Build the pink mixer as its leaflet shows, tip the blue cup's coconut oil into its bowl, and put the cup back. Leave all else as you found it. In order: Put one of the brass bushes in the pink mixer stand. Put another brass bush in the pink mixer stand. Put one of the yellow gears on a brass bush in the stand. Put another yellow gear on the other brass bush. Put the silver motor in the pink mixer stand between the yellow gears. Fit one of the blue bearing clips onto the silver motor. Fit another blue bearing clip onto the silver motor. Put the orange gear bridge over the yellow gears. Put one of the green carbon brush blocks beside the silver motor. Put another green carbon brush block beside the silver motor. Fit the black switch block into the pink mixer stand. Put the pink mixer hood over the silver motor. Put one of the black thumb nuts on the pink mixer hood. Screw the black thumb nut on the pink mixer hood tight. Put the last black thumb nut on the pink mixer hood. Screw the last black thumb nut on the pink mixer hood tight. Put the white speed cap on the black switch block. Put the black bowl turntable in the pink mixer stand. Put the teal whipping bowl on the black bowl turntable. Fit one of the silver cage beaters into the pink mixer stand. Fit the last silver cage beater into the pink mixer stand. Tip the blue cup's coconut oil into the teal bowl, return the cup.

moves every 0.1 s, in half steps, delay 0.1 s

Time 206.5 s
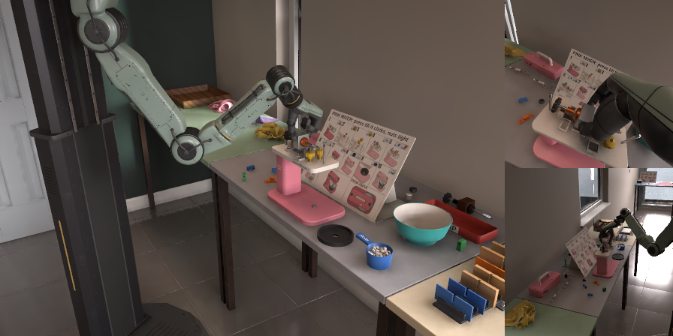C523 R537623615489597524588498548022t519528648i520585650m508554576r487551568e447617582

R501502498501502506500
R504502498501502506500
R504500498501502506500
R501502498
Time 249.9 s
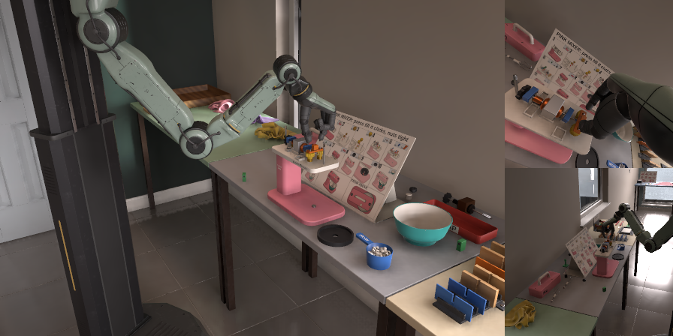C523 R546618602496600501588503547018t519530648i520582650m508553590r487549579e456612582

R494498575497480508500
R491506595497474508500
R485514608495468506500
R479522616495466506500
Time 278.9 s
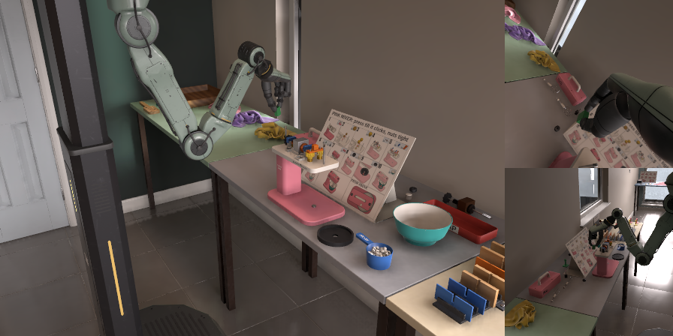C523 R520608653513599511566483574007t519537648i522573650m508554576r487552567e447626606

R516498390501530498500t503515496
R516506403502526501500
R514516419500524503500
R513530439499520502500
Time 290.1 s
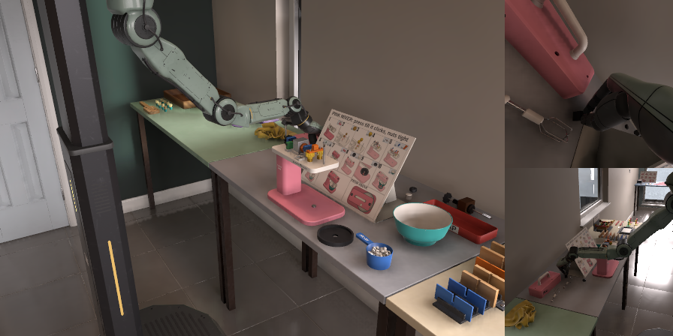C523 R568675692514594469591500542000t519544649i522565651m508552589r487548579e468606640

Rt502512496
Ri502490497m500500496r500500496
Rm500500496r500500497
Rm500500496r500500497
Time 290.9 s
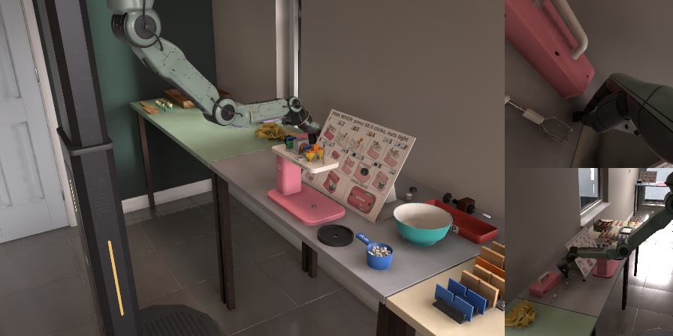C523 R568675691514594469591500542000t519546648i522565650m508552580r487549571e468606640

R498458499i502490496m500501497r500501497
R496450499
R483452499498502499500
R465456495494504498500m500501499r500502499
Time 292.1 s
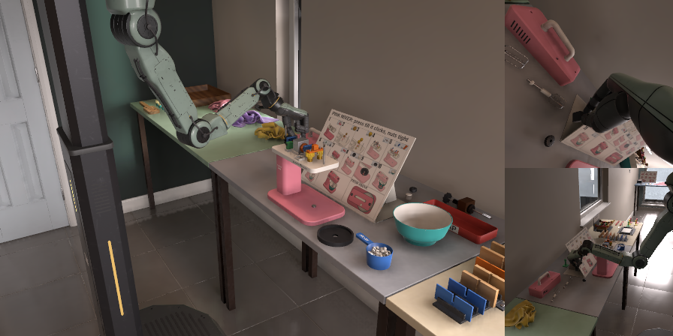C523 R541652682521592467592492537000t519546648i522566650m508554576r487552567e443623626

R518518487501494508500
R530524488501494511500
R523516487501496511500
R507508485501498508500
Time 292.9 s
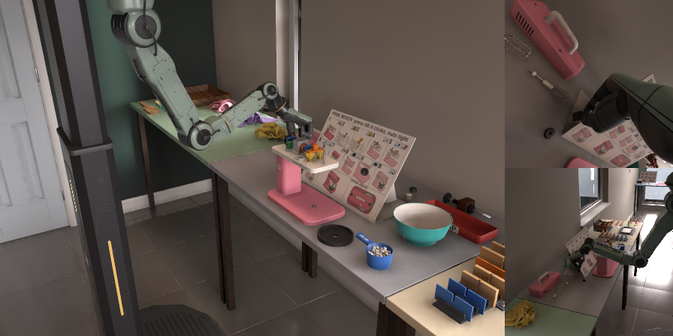C523 R545656677514594469591500542000t519546648i522566650m508554576r487552567e447622625

hold
R500492500e500492500
R500478500e500480500
R500466500e500466500
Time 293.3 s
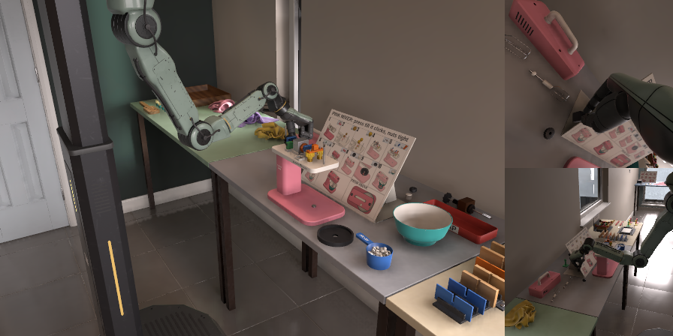C523 R545655677514594469591500542000t519546648i522566650m508554576r487552567e447620625

R500456500e502458501
R500446500e503456502
R499452502e502458501
R499458502e500460500
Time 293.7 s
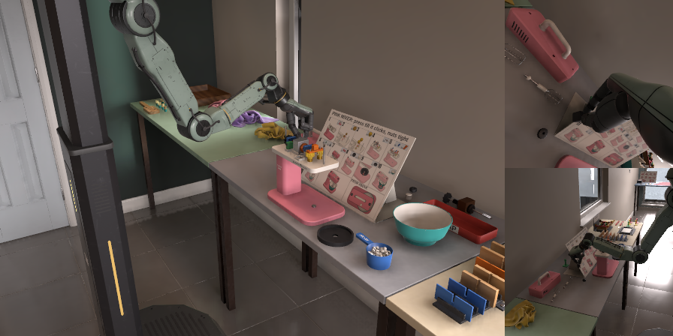C523 R545644677514594469591500542000t519546648i522566650m508554576r487552567e447611625

R498460499e500460500
R500462500e500460500
R500462500e500460500
R500460500e500460500
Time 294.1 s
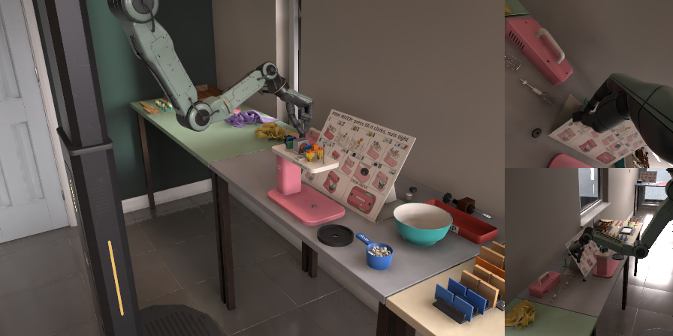C523 R545636677514594469591500542000t519546648i522566650m508554576r487552567e447602625

R500460500e500460500
R500464500e500460500
R500474500e498462499
hold
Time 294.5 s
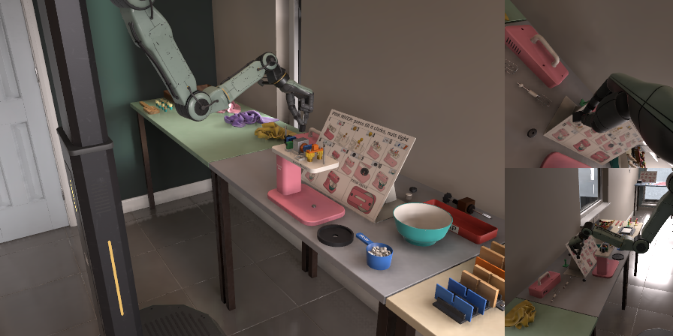C523 R545627677514594469591500542000t519546648i522566650m508554576r487552567e447593625

hold
hold
Rt503510498
hold
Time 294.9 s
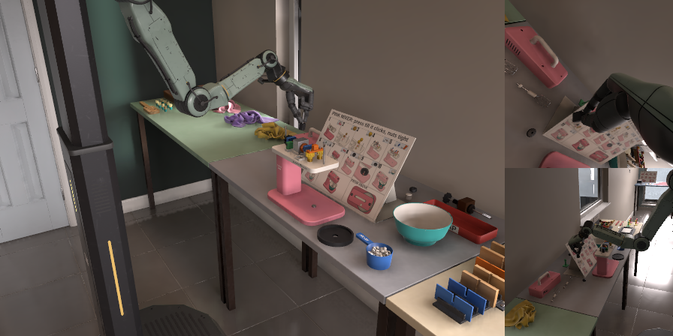C523 R545627677514594469591500542000t519546648i522566650m508554576r487552567e447593625

R500498497500498500500
R501500483499496504500
R502504466497492508500
R500498446495486509500
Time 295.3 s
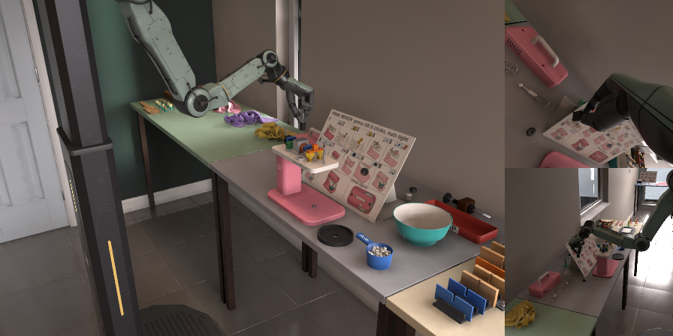C523 R545627675513594469590502544000t520546649i522566650m508554576r487552567e447593623

R496490428497482510500
R490478413497474508500
R483466402498468506500
R478460396499464504500
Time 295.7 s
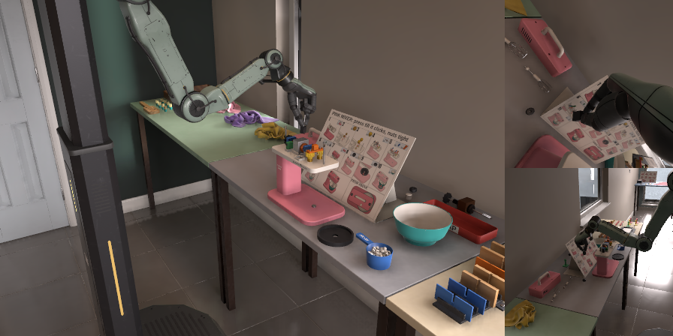C523 R543623655514594469579509561000t520546649i522566650m508554576r487552567e444596613

R478458393500460503500
R478460393500460503500
R478464393503462502500
R480470397504464501500
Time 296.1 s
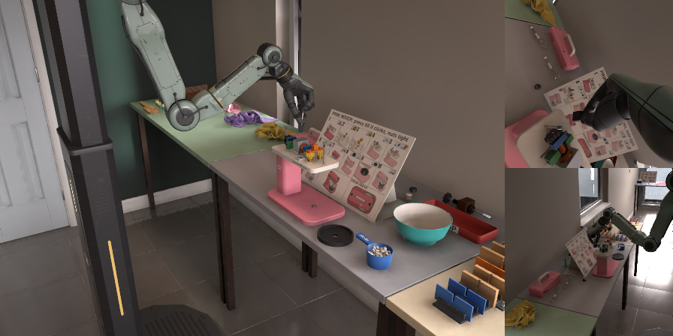C523 R538615635521594475559508580000t520546649i522566650m508554576r487552567e440599603

R479476399504464501500
R482484404504464501500
R486494412506464502500
R490510426506464502500
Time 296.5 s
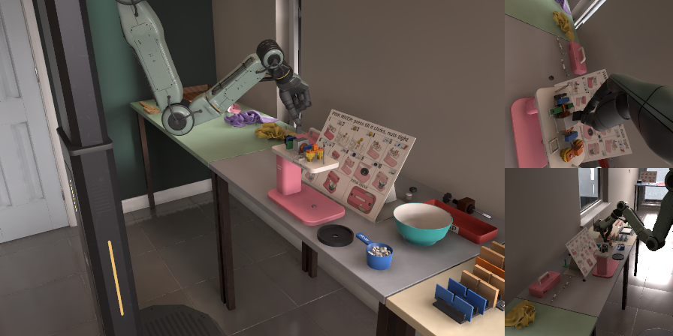C523 R534610613528595486534504594000t520546649i522566650m508554576r487552567e441598595

R496524441506464502500
R502534456508468503500
R504544470509472502500
R504546482506480502500
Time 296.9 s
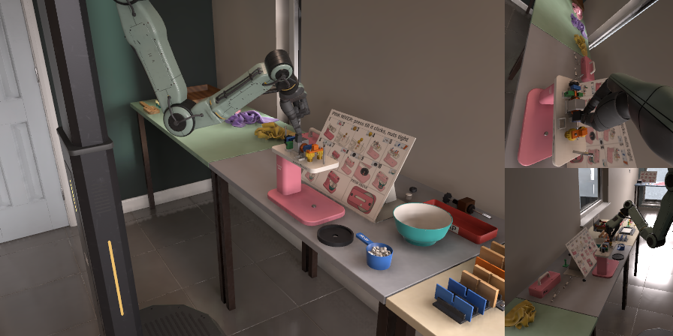C523 R534617601529596502506496600000t520546649i522566650m508554576r487552567e444597590

R502538491502490501500
R500524497500496500500
R500510500
hold
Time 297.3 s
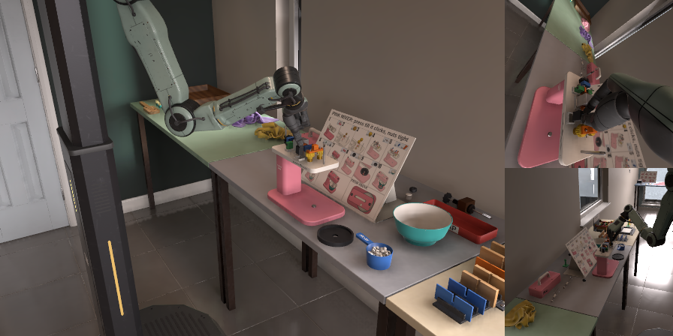C523 R534623600529596504500495600000t520546649i522566650m508554576r487552567e445597589

hold
R496504502502490491500
R493506502501482483500
R494504501
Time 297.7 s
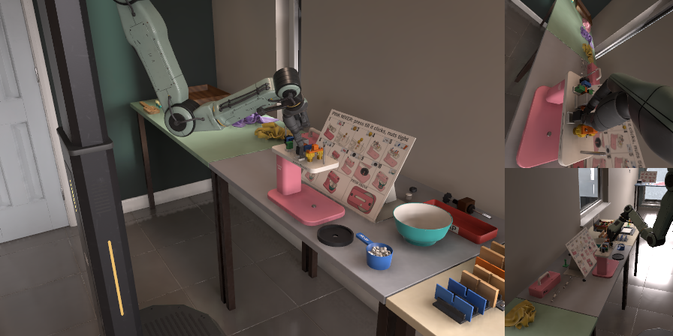C523 R534624601533594507495495600000t520546649i522566650m508554576r487552567e443598589

R498500499500496497500
R500500500
Rt501510497
hold
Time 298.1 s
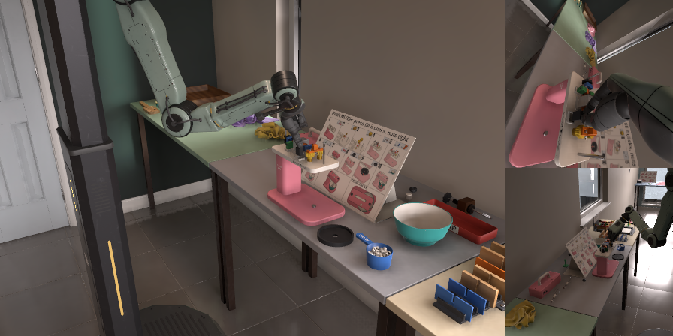C523 R534624601536593508491495600000t520546649i522566650m508554576r487552567e443598589

hold
hold
hold
R499500502
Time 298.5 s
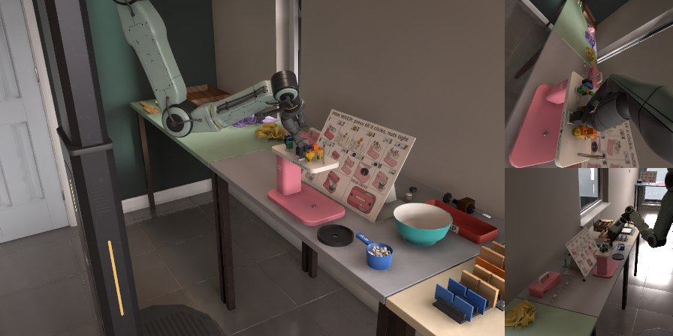C523 R533624601536593508491495600000t520546649i522566650m508554576r487552567e443598589

hold
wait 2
R500500500501502498500
R501502498
R500504497501504498500
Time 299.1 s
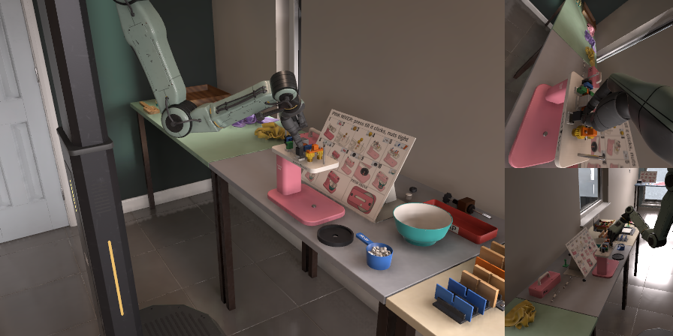C523 R534624601536593508492495600000t520546649i522566650m508554576r487552567e442598589

R500504497502506497500
R500506500
R500508500
R500510500
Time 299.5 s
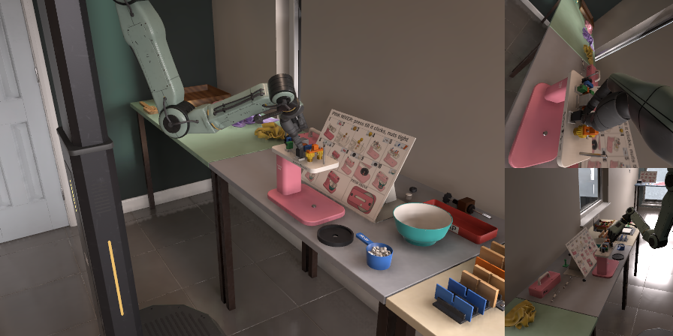C523 R534625600538592508495494600000t520546649i522566650m508554576r487552567e440598590

R500508500
R500508500
R500512500
R502516501
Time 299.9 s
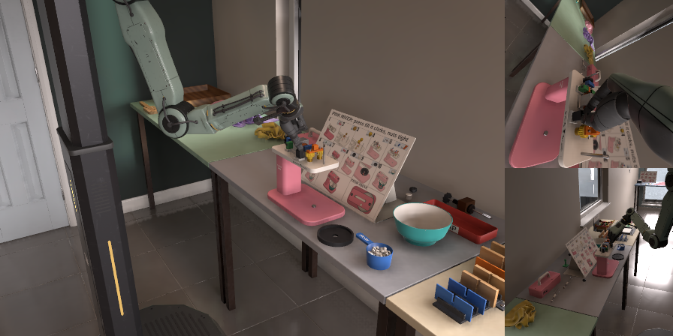C523 R533626600538592508495494600000t519546649i522566650m508554576r487552567e440598590

R502518501
R503520500
R503520500
R503522500
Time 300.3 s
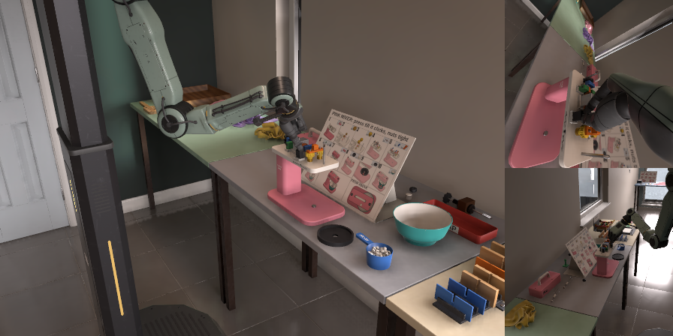C523 R533626600539592509495493600000t519546649i522566650m508554576r487552567e440598590

R504524501
R504526501
R504528501t502506498i501492498m500500501r500499501
R504502501499500502500i501493498m500499503r500499502
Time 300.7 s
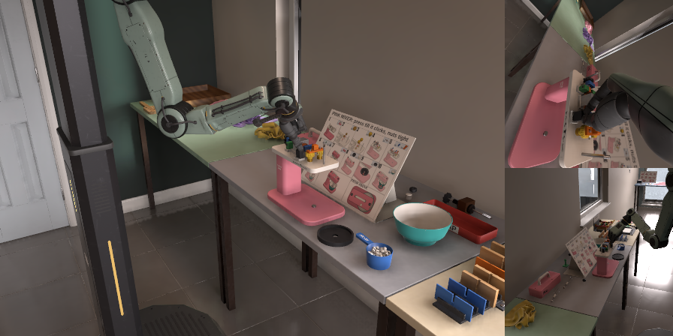C523 R533627600539592509494493600000t517547649i522567650m508554576r487552567e439598590

Rm500499504r500499503
Rt502507498i501492497
Rt502508497i502491497m500500501
Rt502509497i502490497m500500499
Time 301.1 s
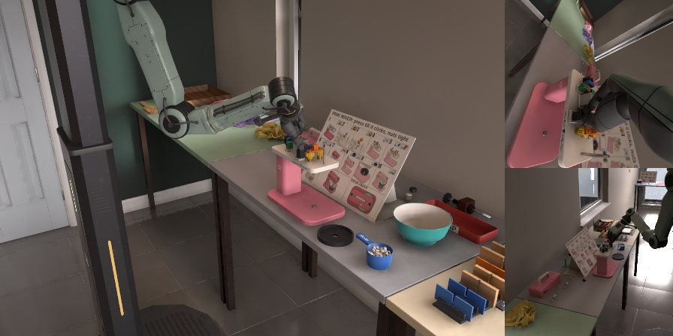C523 R534627601538592509494493600000t518546648i522567650m508553579r487551570e440598590

Rt502510497i502489496m500500498r500500499
R500500500499500502500
R500492500t502509497m500501498r500501498
R501486498
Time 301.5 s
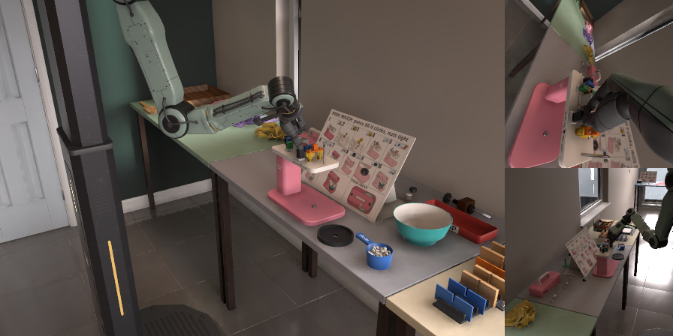C523 R534626601538592508495493600000t518547648i522566650m508554577r487551569e440598590

R498488499
hold
hold
hold
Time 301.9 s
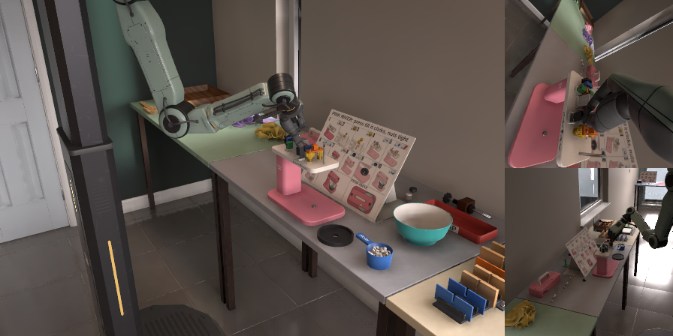C523 R533624600538592508495493600000t518547648i522566650m508554577r487552568e440598589

hold
hold
R500500500500500503500
R502502501503498505500
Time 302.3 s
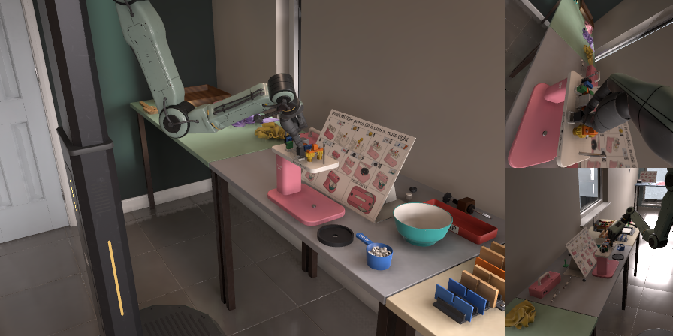C523 R533624600537593508495493600000t518547648i522566650m508554577r487552568e441598589

R503502500503496505500
R501504498503496505500
R501504498503496505500
R500502500503496505500
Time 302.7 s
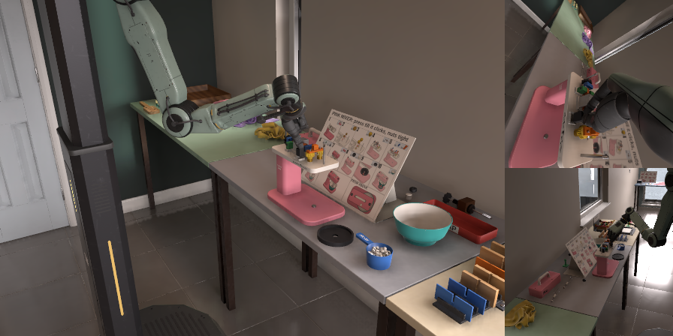C523 R534625600533594512492490599000t518547648i522566650m508554577r487552568e444597588

R500502500502496504500
R500506500
R500506500
R500506500
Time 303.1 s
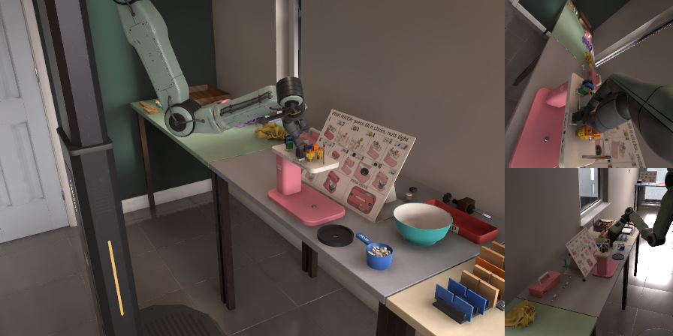C523 R534626600531594513490489599000t518547648i522566650m508554577r487552568e445597588

R500506500
R500506500
R500506500
R500510500
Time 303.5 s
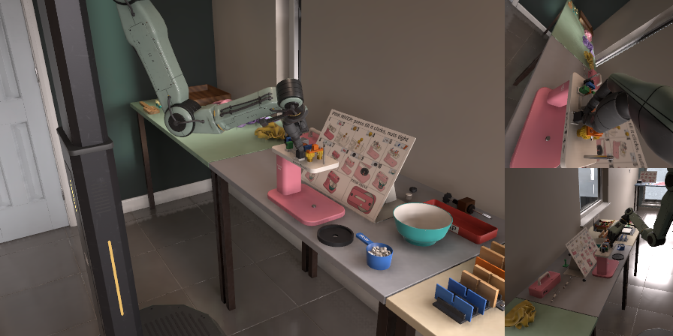C523 R534628600531594513490489599000t518547648i522566650m508554577r487552568e445597588

R499510502
R499508502
R500510500
R502514501
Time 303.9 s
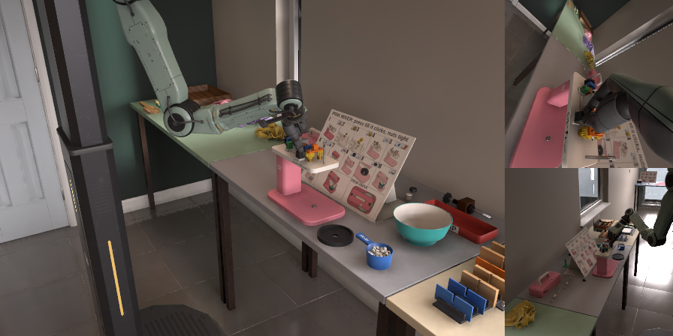C523 R534628600531594513490489599000t517547648i522566650m508554577r487552568e444597588

R502514501
R500516500
R501518498
R503520500
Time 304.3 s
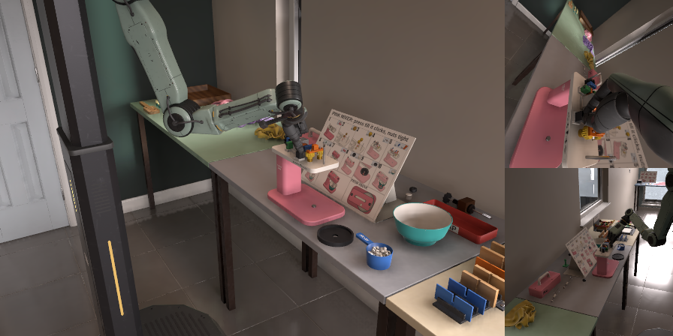C523 R533629600532594514490489599000t517547648i522566650m508554577r487552568e444597588

R502522501
R502526501t503507498i501491497m500500499
R504502501500500500500t503505499i501493498m500499501r500499501
R503502500499500502500
Rt502506499m500499503r500499502
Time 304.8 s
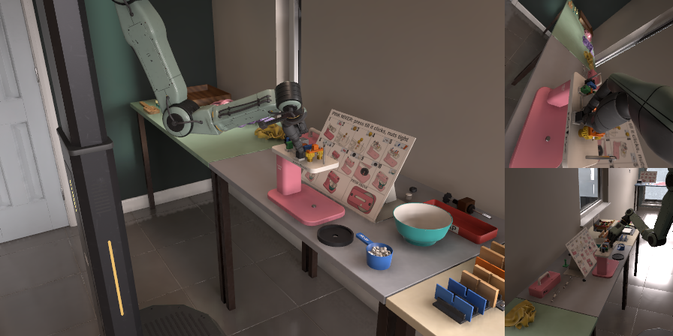C523 R534628600532594514490488599000t518546648i522566650m508554577r487551568e444597588

R502504501t501508498i501491497
hold
Rt502510497i502489497m500500498r500500499
R502500501
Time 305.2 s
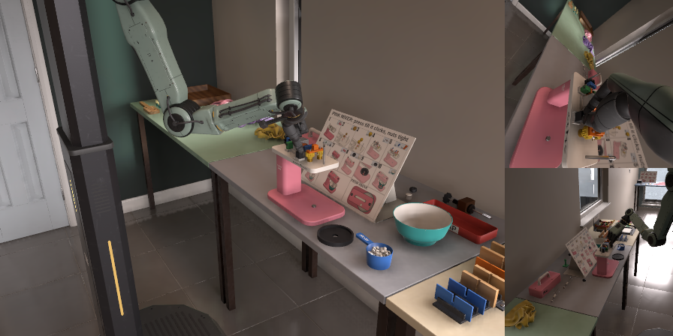C523 R533628600532594514490489599000t518546648i522566650m508553579r487551570e444597588

Rm500501497r500501498
hold
hold
R500500500
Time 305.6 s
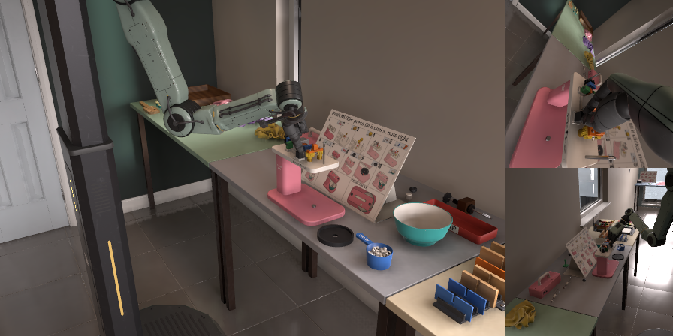C523 R533628600531594514490489599000t518546648i522565651m508554576r487552568e444597588

hold
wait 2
Rt501509497i501491496
Rt500505499i500496499
Rt501500500i500500501
